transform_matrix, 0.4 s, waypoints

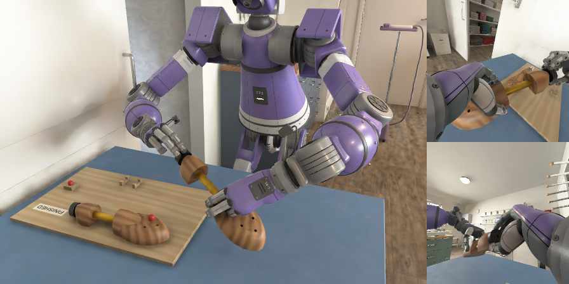R 556 0 196, 30 87 -40, 62 15 77, 32, tips 16 22 124, 23 69 125, 6 70 125, -10 43 56. L 609 140 141, -32 -64 -69, -91 42 3, 55, tips 14 -11 124, 23 -80 125, 5 -82 126, -10 -43 55. Base. Camera 1166 415 559, -80 -43 -41, -47 88 -1
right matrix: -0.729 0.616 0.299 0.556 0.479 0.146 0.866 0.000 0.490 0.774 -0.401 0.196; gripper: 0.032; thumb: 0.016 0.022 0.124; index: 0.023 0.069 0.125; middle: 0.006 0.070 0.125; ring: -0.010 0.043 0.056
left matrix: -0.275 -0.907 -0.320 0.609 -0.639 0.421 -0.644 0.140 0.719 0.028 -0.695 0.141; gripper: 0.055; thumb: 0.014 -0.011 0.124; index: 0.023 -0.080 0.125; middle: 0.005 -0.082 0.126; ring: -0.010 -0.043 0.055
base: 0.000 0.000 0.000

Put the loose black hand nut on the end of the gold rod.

right matrix: -0.148 0.942 0.302 0.555 0.457 -0.205 0.865 0.001 0.877 0.266 -0.400 0.197; gripper: 0.017; thumb: 0.016 0.032 0.122; index: 0.023 0.065 0.124; middle: 0.006 0.066 0.123
left matrix: -0.277 -0.905 -0.321 0.609 -0.636 0.424 -0.645 0.140 0.720 0.026 -0.693 0.142; gripper: 0.041; thumb: 0.019 -0.067 0.102; index: 0.020 -0.048 0.117; middle: 0.006 -0.054 0.117
